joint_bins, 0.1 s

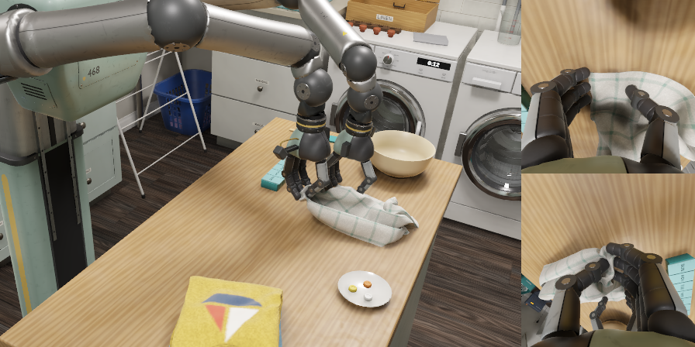R joints 108 -10 -119 67 -67 25 7, 580 80 75, 6 -2 -100, -95 31 -7, 1, tips 0 -7 142, 23 7 145, 0 12 147, -23 8 145. L joints 104 25 -125 74 -67 21 -53, 625 238 21, -3 1 -100, 98 -20 -4, 50, tips 0 35 145, 23 -34 146, 0 -33 147, -23 -33 147. Torso joints 742. Base. Camera 915 -909 708, -36 79 -50, 89 44 6

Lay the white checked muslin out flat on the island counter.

128 128 128 128 128 128 128 0 128 128 128 128 128 128 128 128 128 128 128 128 128 128 128 128 128 128 128 109 128 128 128 128 128 128 128 128 128 128 128 128 128 128 128 128
